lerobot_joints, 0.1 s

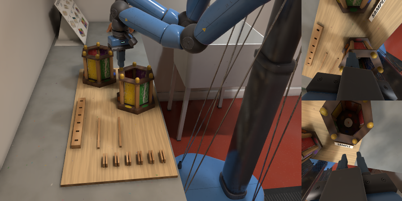R joints 20 12 106 0 -111 -45, 497 -363 222, 10 -3 -99, 41 -91 7, 30. L joints -42 31 70 0 -101 -28, 493 -143 191, 1 -1 -100, -94 -35 -1, 0. Torso joints 816. Base. Camera 521 883 726, -13 -81 -58, -99 13 4
{"right_j1.pos": 20.0, "right_j2.pos": 11.9, "right_j3.pos": 105.5, "right_j4.pos": 0.3, "right_j5.pos": -110.9, "right_j6.pos": -44.6, "right_grip.pos": 32, "left_j1.pos": -41.7, "left_j2.pos": 31.4, "left_j3.pos": 70.2, "left_j4.pos": -0.4, "left_j5.pos": -100.7, "left_j6.pos": -28.1, "left_grip.pos": 0, "t1.pos": 816.0, "forward.pos": 0.0, "left.pos": 0.0, "turn_left.pos": 0.0}

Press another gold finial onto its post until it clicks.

{"right_j1.pos": 20.0, "right_j2.pos": 12.2, "right_j3.pos": 105.3, "right_j4.pos": 0.3, "right_j5.pos": -111.0, "right_j6.pos": -44.6, "right_grip.pos": 32, "left_j1.pos": -41.7, "left_j2.pos": 31.3, "left_j3.pos": 69.2, "left_j4.pos": -0.4, "left_j5.pos": -100.2, "left_j6.pos": -28.0, "left_grip.pos": 0, "t1.pos": 815.1, "forward.pos": 0.1, "left.pos": -0.1, "turn_left.pos": 0.0}
